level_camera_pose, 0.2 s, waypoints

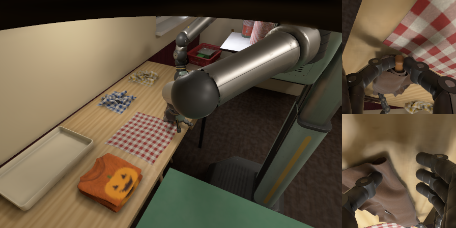R 76 641 946, 10 94 -32, 93 -20 -31, 44, tips 0 -31 145, 23 30 147, 0 30 147, -23 31 147. L 22 642 712, 0 89 46, -100 4 -9, 6, tips 0 13 144, 23 -84 143, 0 -11 145, -23 -87 141. Base. Camera 1446, 0 64 77, 100 -1 0
R519660486510594468593480469044t500500500i500500500m500500500r500500500 L506660428500589546400504491006t500500500i500500500m500500500r500500500 B500500500

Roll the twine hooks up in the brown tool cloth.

R519661486510594468593480469045t500499500r500499500 L505660427500589546400504491000t500484493i500495496m500524488r500497499
